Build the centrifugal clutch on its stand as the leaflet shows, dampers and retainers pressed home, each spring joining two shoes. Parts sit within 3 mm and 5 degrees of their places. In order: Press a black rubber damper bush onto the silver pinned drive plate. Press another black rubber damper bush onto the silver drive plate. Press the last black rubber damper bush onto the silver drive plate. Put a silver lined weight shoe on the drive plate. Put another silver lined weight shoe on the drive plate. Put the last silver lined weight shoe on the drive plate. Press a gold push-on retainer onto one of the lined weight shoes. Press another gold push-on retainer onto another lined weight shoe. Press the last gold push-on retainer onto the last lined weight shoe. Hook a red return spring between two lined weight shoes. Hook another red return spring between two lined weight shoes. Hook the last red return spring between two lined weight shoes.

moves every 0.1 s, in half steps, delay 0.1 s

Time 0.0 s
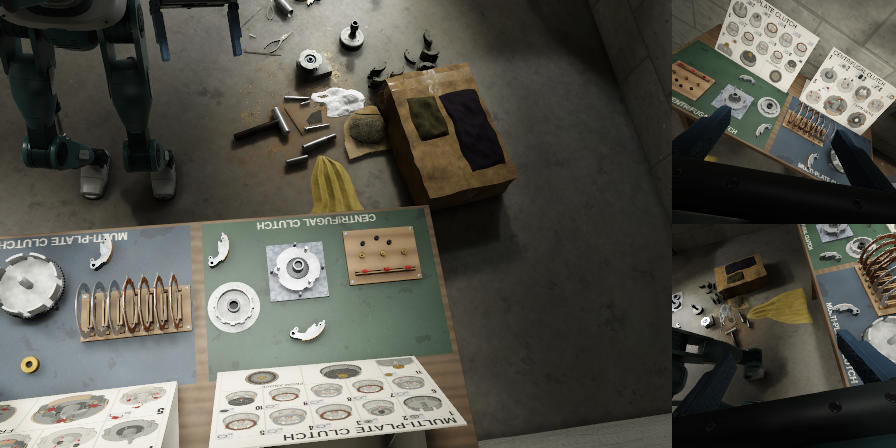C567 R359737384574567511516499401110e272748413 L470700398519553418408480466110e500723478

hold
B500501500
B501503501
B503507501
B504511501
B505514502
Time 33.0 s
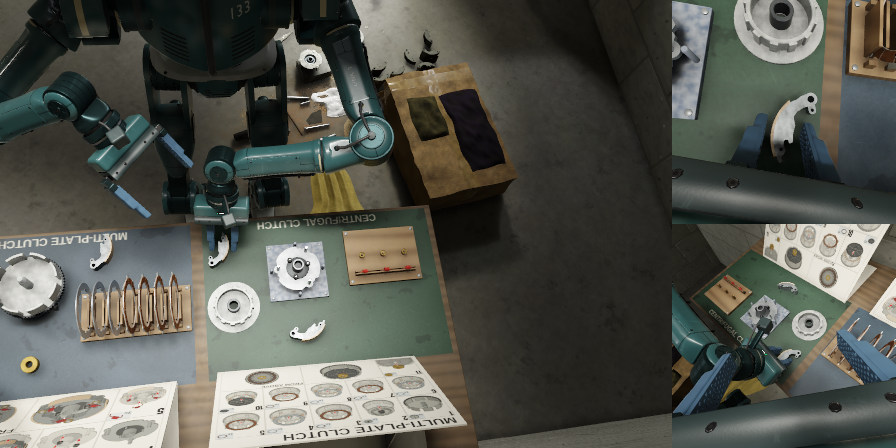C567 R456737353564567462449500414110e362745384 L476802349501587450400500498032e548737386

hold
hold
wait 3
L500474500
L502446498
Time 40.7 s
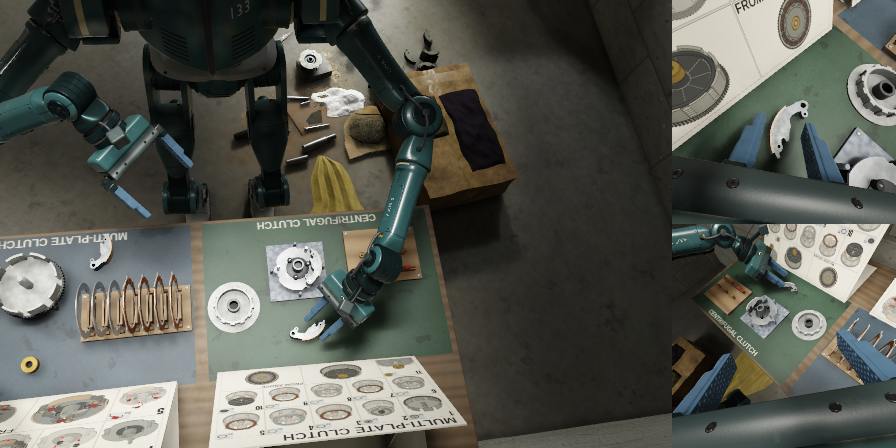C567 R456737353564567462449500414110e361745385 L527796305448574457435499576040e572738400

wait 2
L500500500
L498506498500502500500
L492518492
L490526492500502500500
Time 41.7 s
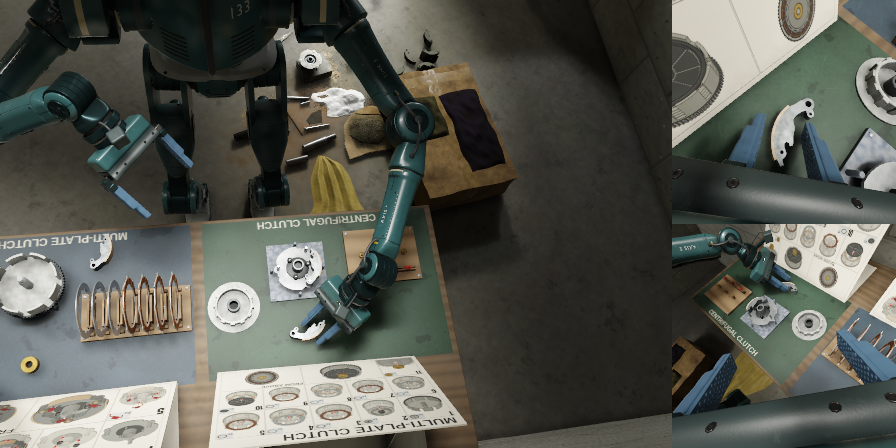C567 R456737353564567462449500414110e361745385 L525802304448574458436500577040e569742399

hold
L500500500500500500460
hold
hold
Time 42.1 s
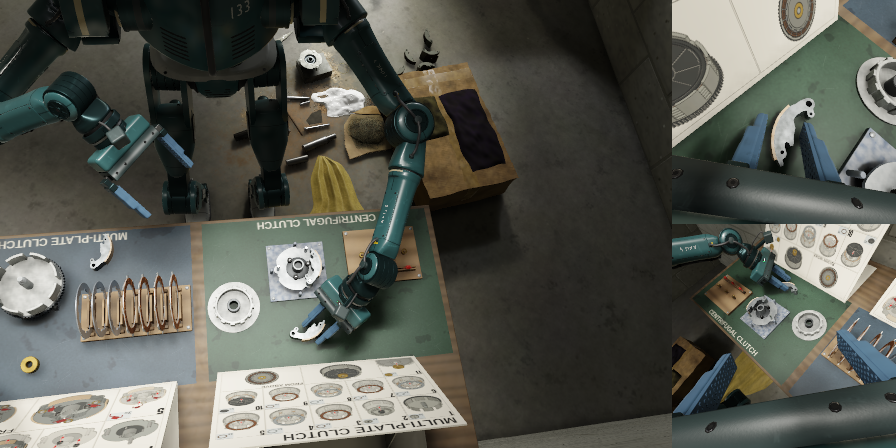C567 R456737353564567462449500414110e361745385 L525802304448574457436500577032e568742399

hold
hold
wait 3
L500474502500502500500
L498446504500504500500
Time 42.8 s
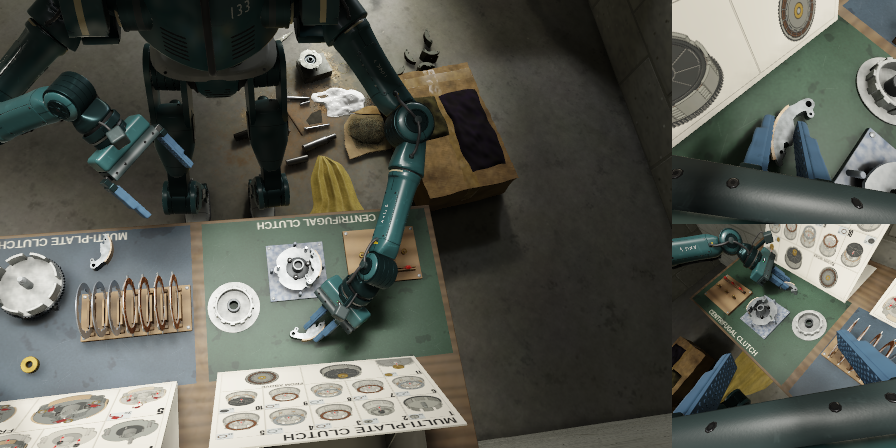C567 R456737353564567462449500414110e361745385 L525802304448574457436500577023e568742399

L494432512500514500500
L490438522500524500500
L488452526500530500500
L486472528500532500500
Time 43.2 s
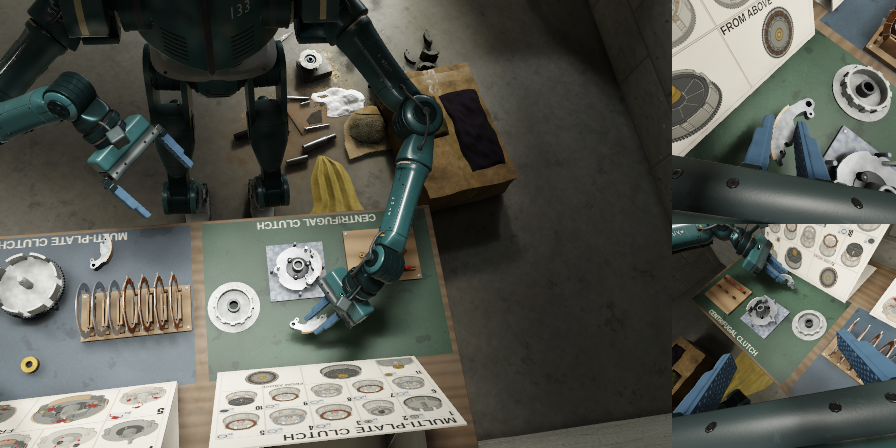C567 R456737353564567462449500414110e361745385 L524789307444574463445500583023e572736400

L486484528500534500500
L488492528500534500500
L487492530500532502500
L487494530500532500500
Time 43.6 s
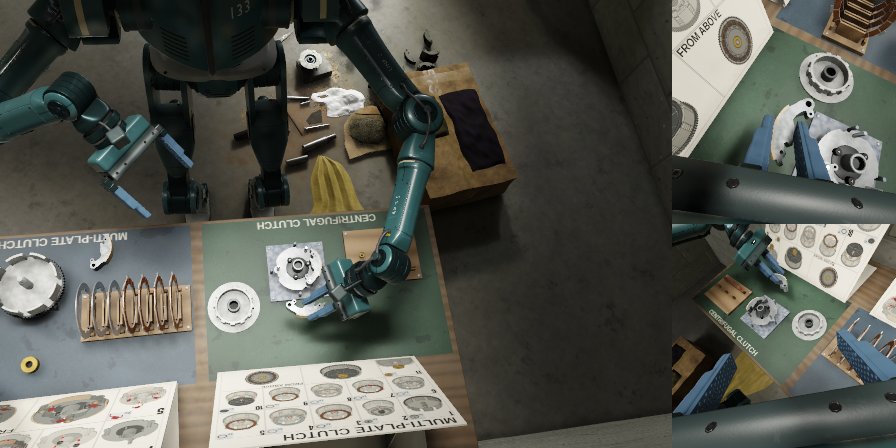C567 R456737353564567462449500414110e361745385 L522785313437574478467500595023e571735399

L489494530500534500500
L489492530500534500500
L487494530500532500500
L489494530500532500500
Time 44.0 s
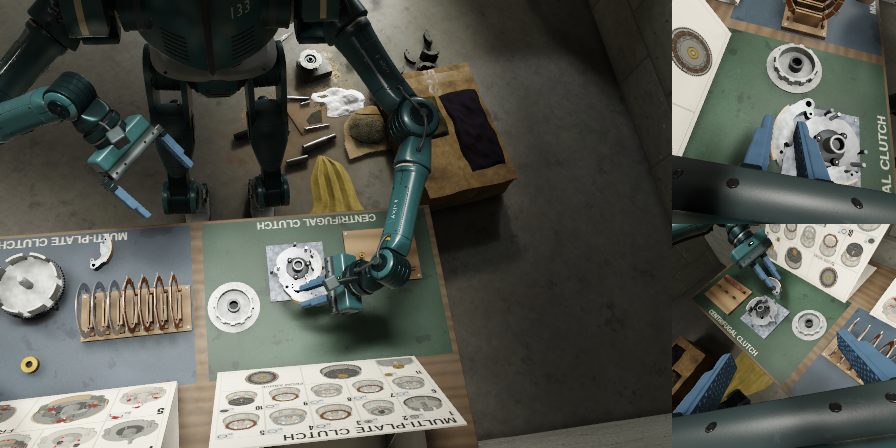C567 R456737353564567462449500414110e361745385 L519783320433574495493500600023e568735397

L489496530500534500500
L488500528500532500500
L490510526500528500500
L492518520500522500500
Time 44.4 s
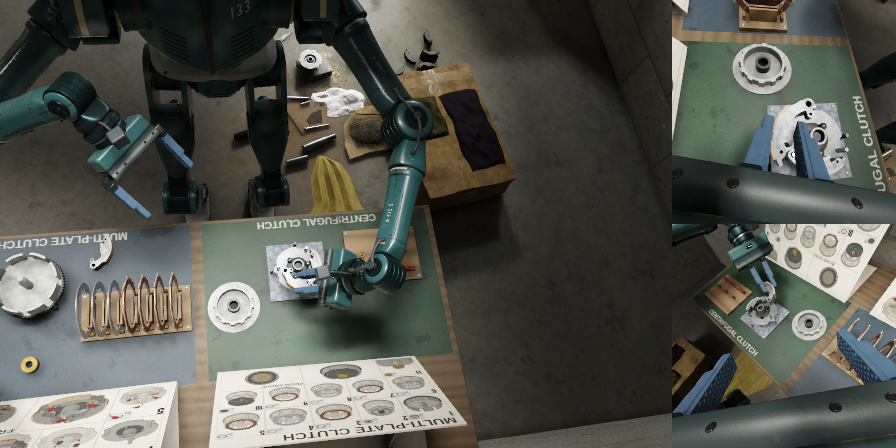C567 R456737353564567462449500414110e361745385 L516783327434574512518500598023e565735394

L496514512500514500500
hold
L500500500
hold
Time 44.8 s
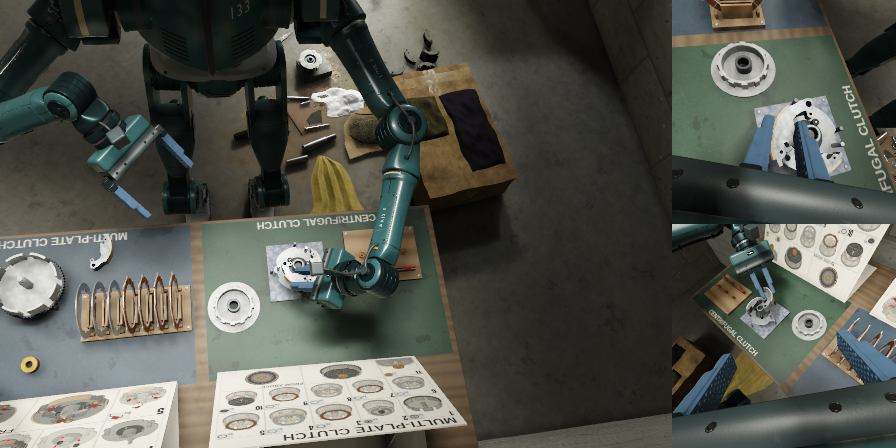C567 R456737353564567462449500414110e361745385 L515786329436574519529500596023e563736393

hold
L496500500
L492502502
L490504504500502500500
L490504502
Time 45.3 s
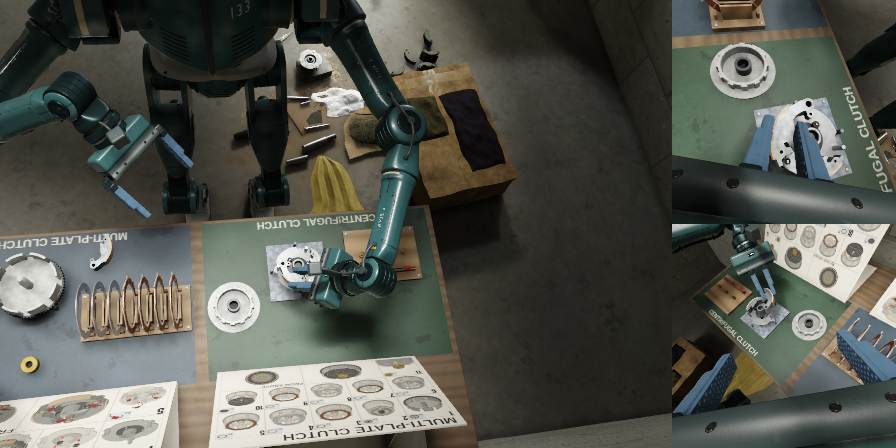C567 R456737353564567462449500414110e361745385 L514786330436574519529500596023e562736393

L490504502
L492506502500502500500
L494506502
L496508500
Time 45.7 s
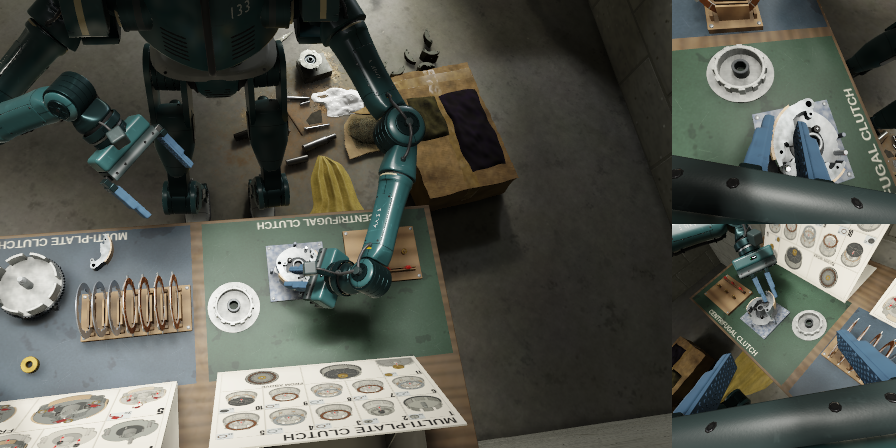C567 R456737353564567462449500414110e361745385 L512787330436574520530500595023e562737392

L498510500
L500510500
L500510500
L500510500
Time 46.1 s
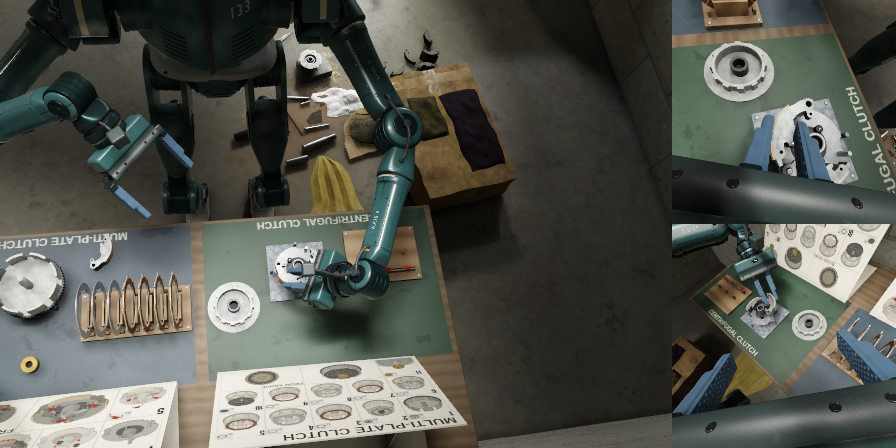C567 R456737353564567462449500414110e361745385 L512790330436574520530500595023e561738392

L500512500
L500512500
L500510500
L500510500500498502500
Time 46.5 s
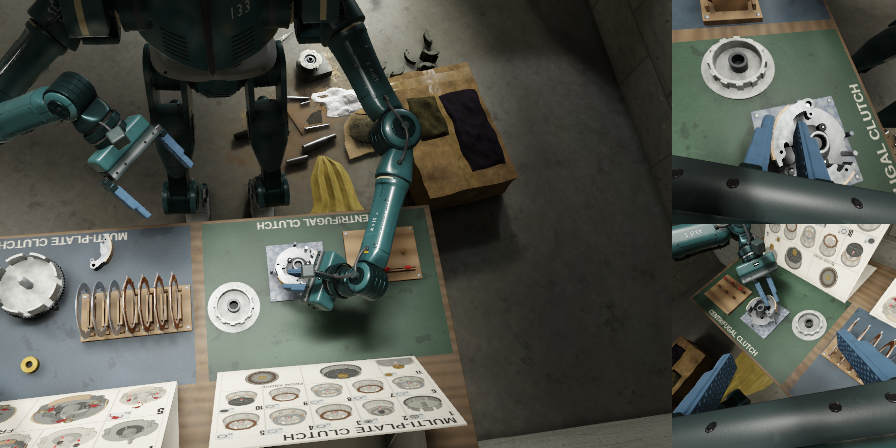C567 R456737353564567462449500414110e361745385 L512792330436574520530500595023e560739392

L500510500500496502500
L500510500500496500510
L500506500500498500506
hold
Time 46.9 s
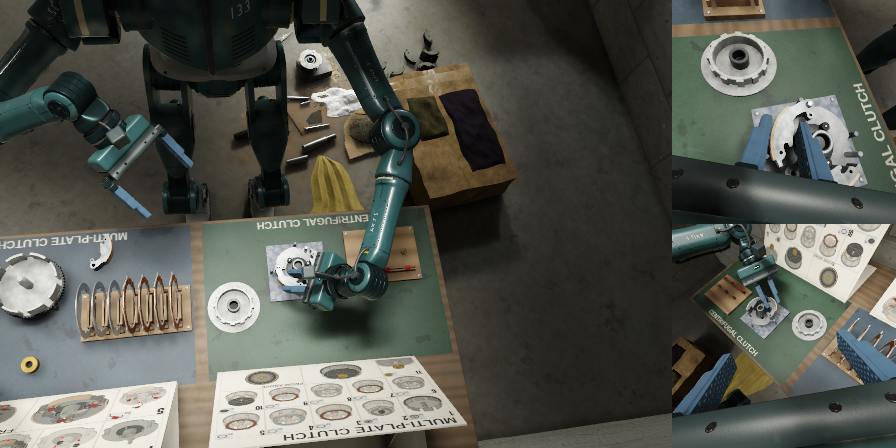C567 R456737354564567462449500414110e361745385 L512794330436574519528500596031e561740393

hold
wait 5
L502502502
hold
L500500500
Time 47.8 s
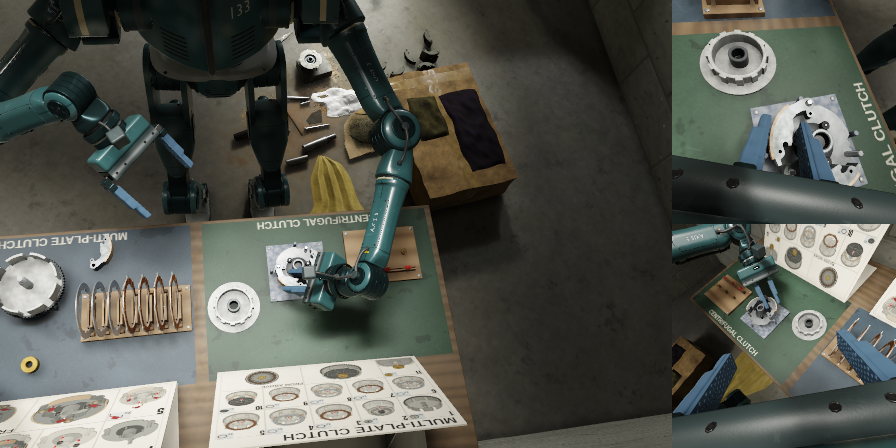C567 R456737353564567462449500414110e361745385 L512795330435574519528500596029e561740393

hold
hold
R486518498502510502460 L502470500500498500500e514478502
R470536497504518504460 L508442504500494500500
R460550499506524506460 L530444511500484498500
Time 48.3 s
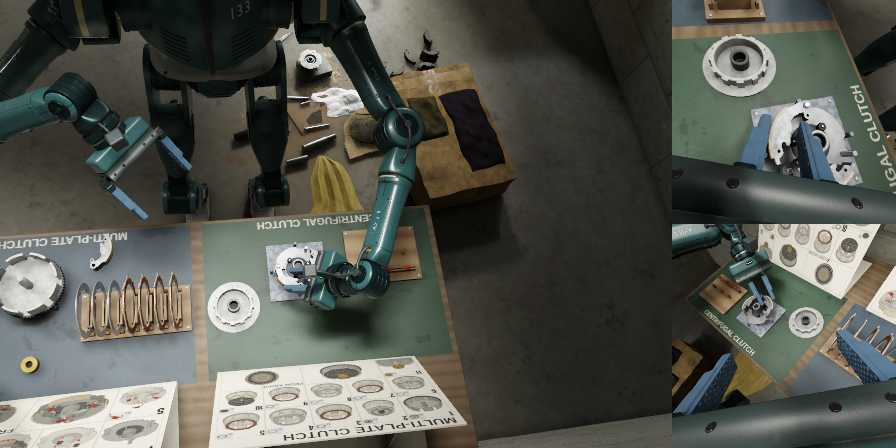C567 R454739353561568460445500417105e360745385 L513790330435574518527500596029e562739393

R454556497506530508460 L550464519500472498500
R452560495506532510463 L562480523500466500500
R452562495508532508500 L564492525500464500500
R450562495508530508500 L564498523500464500500
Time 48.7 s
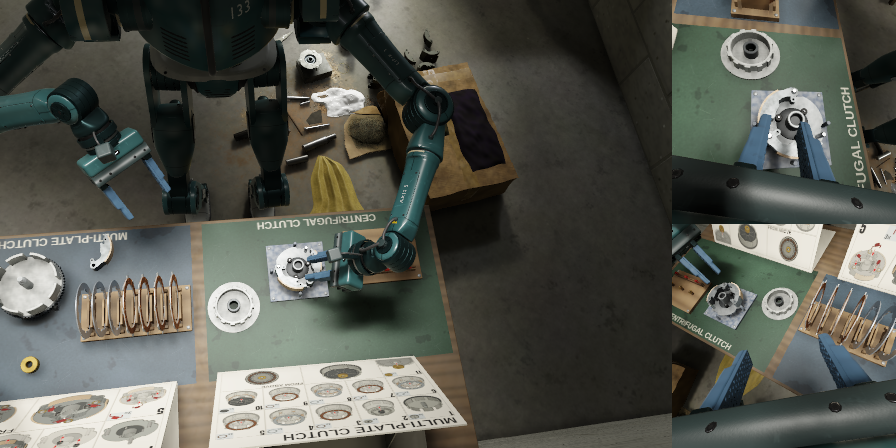C567 R444752352547573451428500431069e354747393 L524783335434575504506500600029e576734403

R450560495508530508500 L564498523500464500500
R450560495508532506500 L564496525502464500500
R450560497508532506500 L564496525502464500500
R450560497510532506500 L564498523500464500500
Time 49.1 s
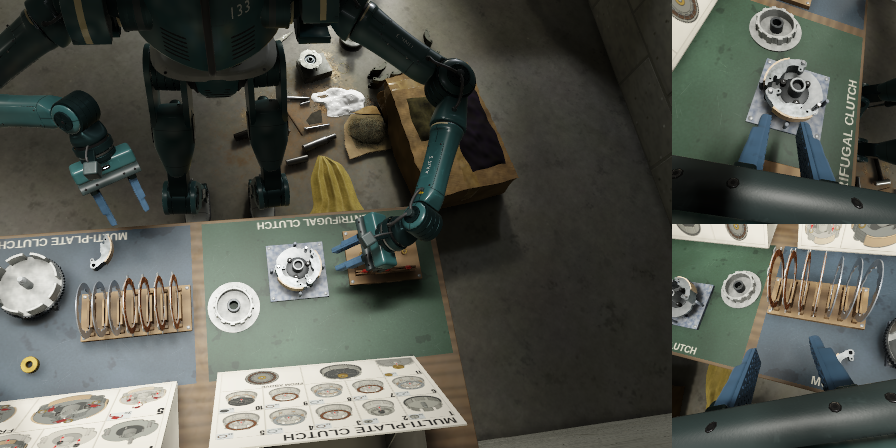C567 R433766351531578446413500450054e349749400 L538783340436575485477500597029e588732419

R450560495510532504500 L564498523500464500500
R450562495510530504500 L564498523500466500500
R450562495510530504500 L564496523500466498500
R454560495508530504500 L566496523502464498500
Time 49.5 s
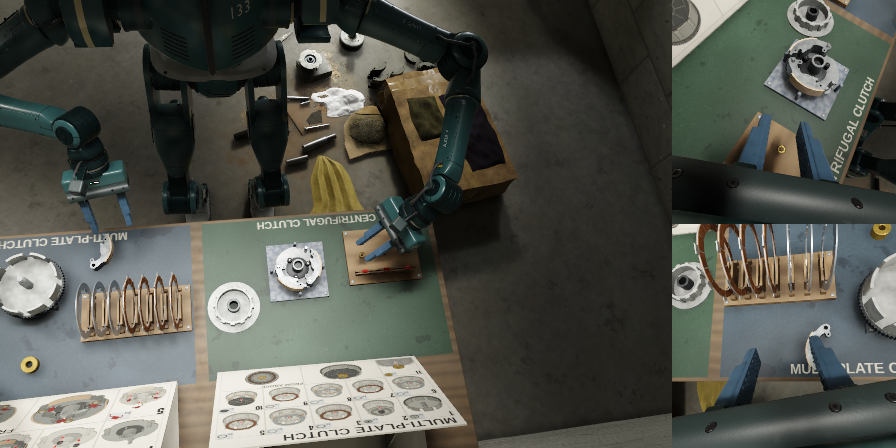C567 R422779350516583447404500472054e345750407 L553782345443575468452500588029e595730434

R458558495508526502500 L564498525502464500500
R470552493506518502500 L566502525500464500500
R482542490504512502500 L564504523500466500500
R492524492502506500500 L554514519502470500500
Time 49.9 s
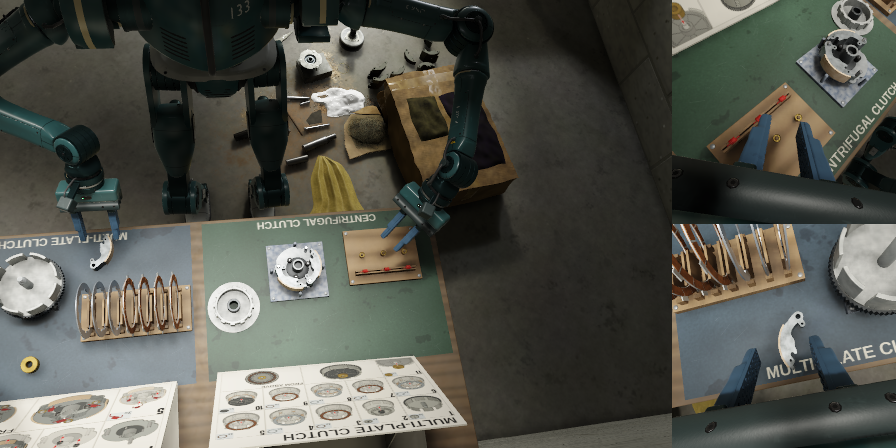C567 R414792349505586450401500489054e344752411 L567782351454576454429500571029e598726448

R498508498 L538522515502478500500
L520516508500488500500
R500500500
hold
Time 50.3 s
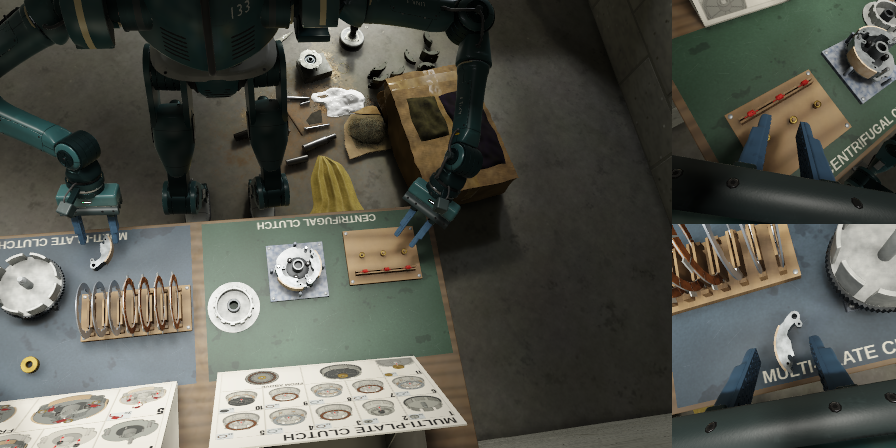C567 R413794348505587450400500491054e345753411 L574785353461576448420500560029e599724454

L500500500
R502502500500500500486
R504516494
R506530490
R506532494500498500500
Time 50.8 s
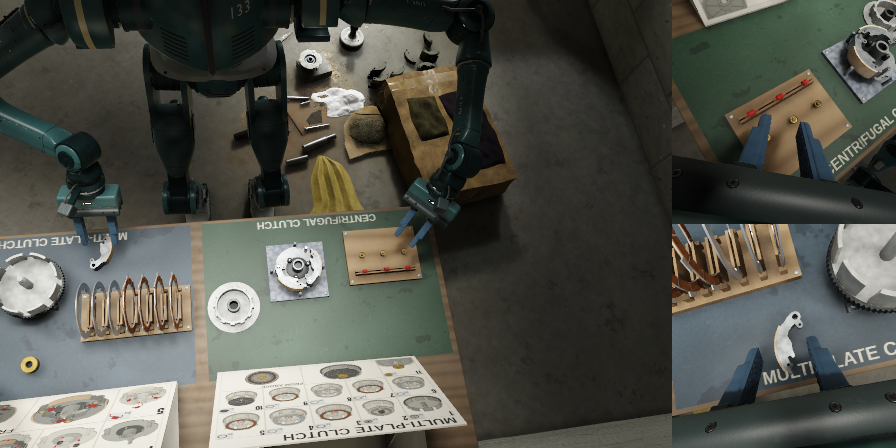C567 R413795347504587450400500491044e345754411 L574785353461576449420500560029e599724454

R504524496
R502520498
R500518500
R500510500
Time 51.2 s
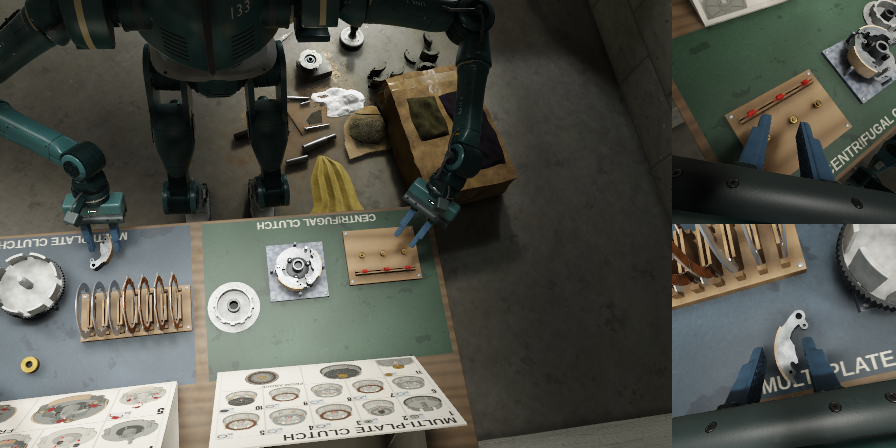C567 R414801346505587450401500490040e346756412 L574785353461576449420500560029e599724454

hold
hold
R502500500500500500460
hold
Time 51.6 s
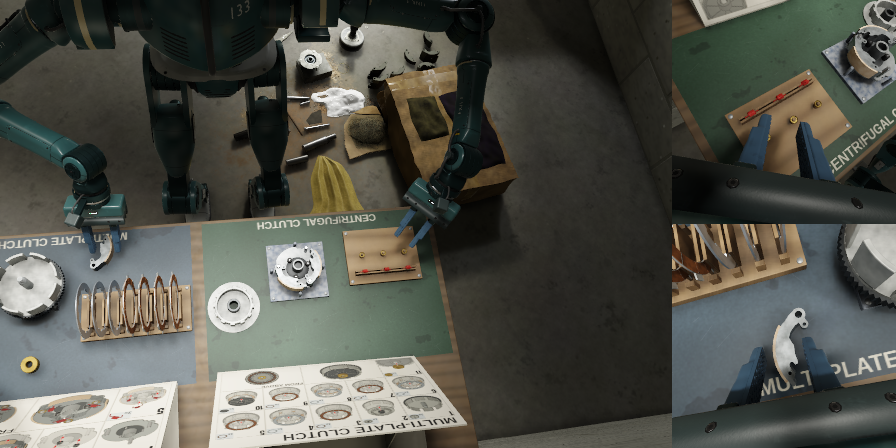C567 R414803346505587450401500490040e347757412 L574785353461576449420500560029e599724454

R500500500
hold
hold
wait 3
R502468502500498500500
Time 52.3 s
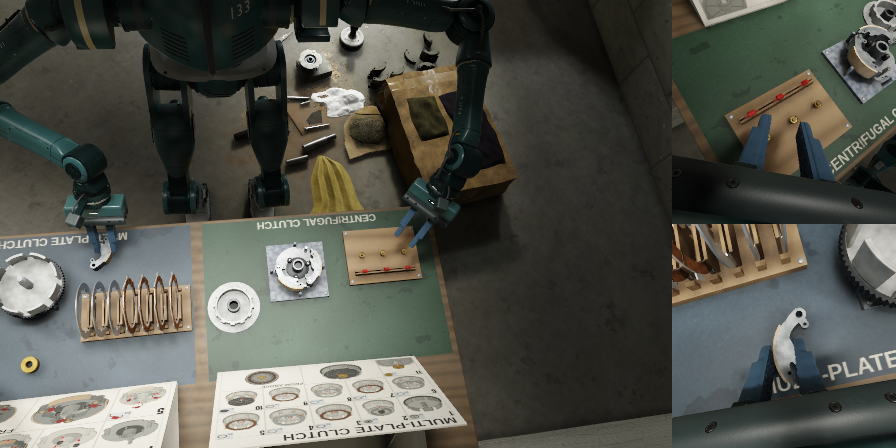C567 R415803346505587450401500490023e347757412 L574785353461576449420500560029e599724454

R506438504500496500500
R522430508500484500500
R540438513500472500500
R550454517500466500500
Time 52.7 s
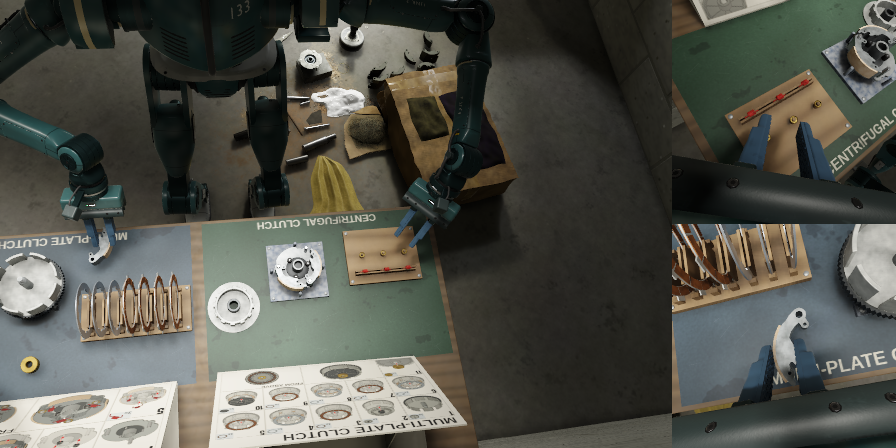C567 R417792347508587451401500484023e346754409 L574785353461576449420500560029e599724454

R552474517500464500500
R554486517500464500500
R552490519500464500500
R552492519500462500500
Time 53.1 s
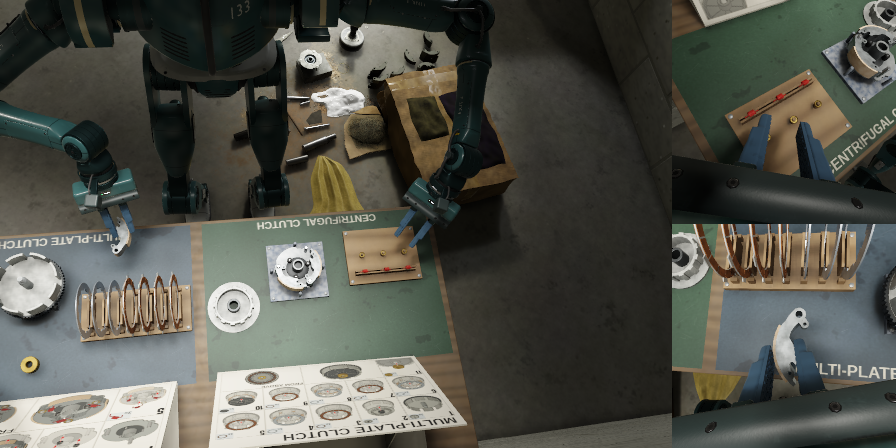C567 R428785351521587455409500458023e349755405 L574785353461576449420500560029e599724454

R554494519500462500500
R554494517500464500500
R552494515500464500500
R552494515500464500500
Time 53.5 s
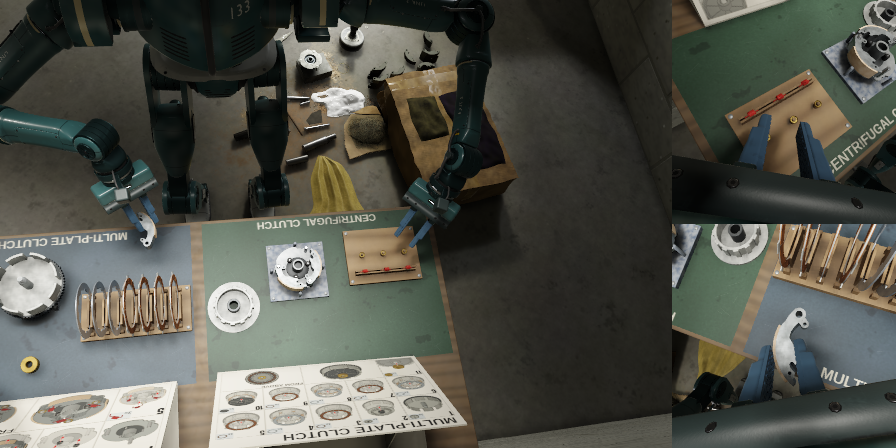C567 R440784355532587462425499434023e354757400 L574785353461576449420500560029e599724454

R554494513500464498500
R554494509500464498500
R554494507500462500500
R554494505500462500500
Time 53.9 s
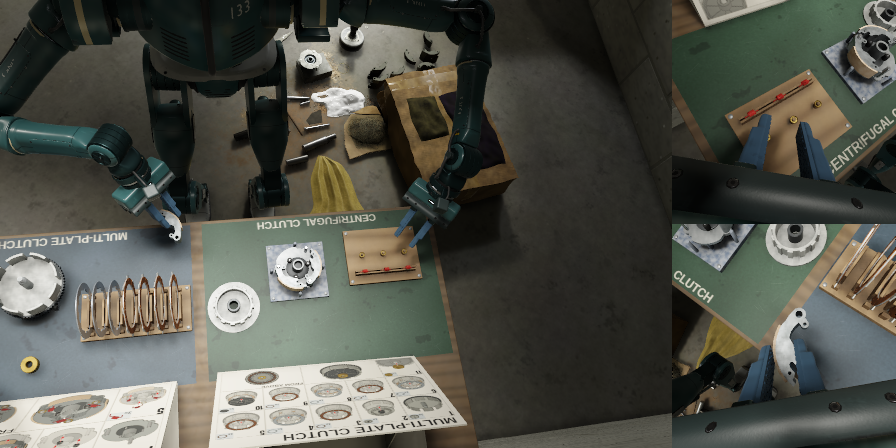C567 R452783358542587473446500416023e360759394 L574785353461576449420500560029e599724454

R554496503500464500500
R554496499500464500500
R554496497500464500500
R554496495500464498500
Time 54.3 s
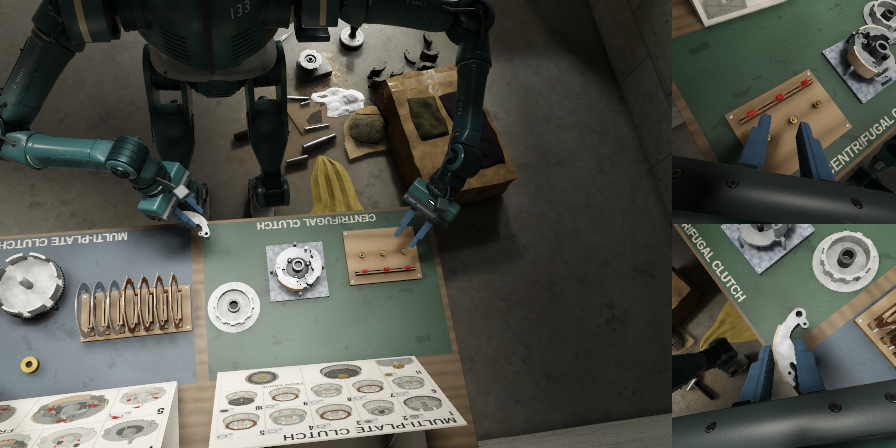C567 R464782359547587486473500404023e370759387 L574785353461576449420500560029e599724454

R554496493500464498500
R556496489500464500500
R556498487500464500500
R556498485500464500500
